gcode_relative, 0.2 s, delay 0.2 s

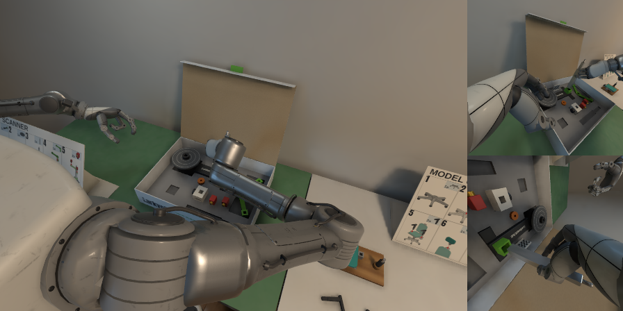R 626 -92 1014, 76 -11 -63, -1 98 -19, 9, tips 16 34 133, 18 69 135, 7 48 68, -11 47 60. L 497 260 1077, -20 -70 -68, -96 28 0, 50, tips 13 -18 134, 25 -84 135, 7 -84 135, -11 -43 72. Base. Camera 19 -368 1678, 65 26 -72, 39 -92 2

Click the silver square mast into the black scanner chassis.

T1 G91 G1 X-0.2 Y0.0 Z-4.1 A-0.8 B-0.4 C-0.8 S0.0
T2 G91 G1 X0.0 Y0.0 Z0.0 A0.0 B0.0 C0.0 S49.3
